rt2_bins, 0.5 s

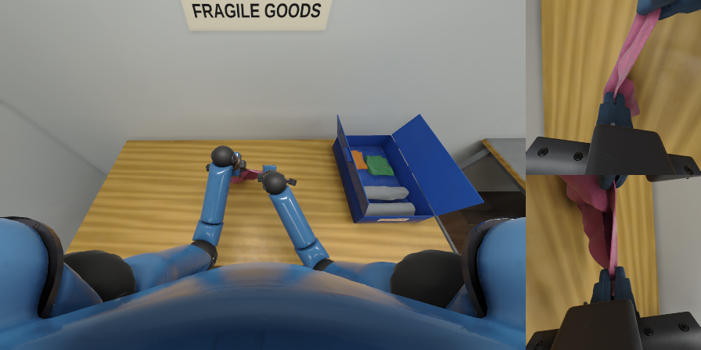R 523 -15 165, 65 11 -75, 76 1 65, 8. L 543 104 170, 39 -11 -91, -92 0 -40, 2. Base. Head 0 58. Camera 99 0 830, 53 0 -85, 0 -100 0

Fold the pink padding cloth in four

0 128 127 130 128 129 128 243 126 127 130 128 127 128 255 128 128 128 128 128
